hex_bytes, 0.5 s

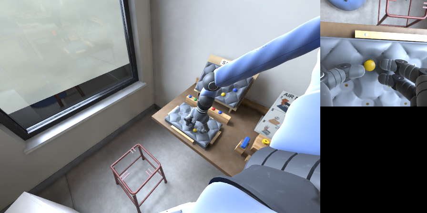R 222 709 515, -4 100 4, -72 -6 69, 26, tips 0 -28 158, 15 21 161, -15 20 160. Base. Head -25 44. Camera 765, 0 70 71, 100 0 0

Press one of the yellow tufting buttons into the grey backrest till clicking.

80789F87F7247EF802D8F800817801800800800800800800800800800800800
